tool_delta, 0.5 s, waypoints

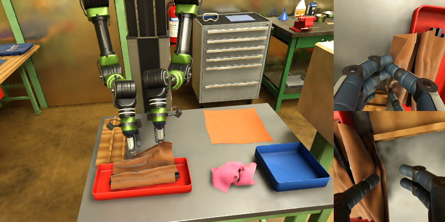R -151 645 739, 9 100 1, -2 -1 100, 30, tips 0 -24 145, 12 23 147, -12 24 147. L -49 606 738, -1 100 4, 9 4 -100, 0, tips 0 2 144, 12 -4 147, -12 -4 147. Base. Camera 1560, -2 54 84, 100 4 0

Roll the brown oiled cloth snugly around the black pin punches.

R498500518499498500501t500500500i500501501m500500501 L500500500500500500501t500478486i500519490m500519490 B500500500
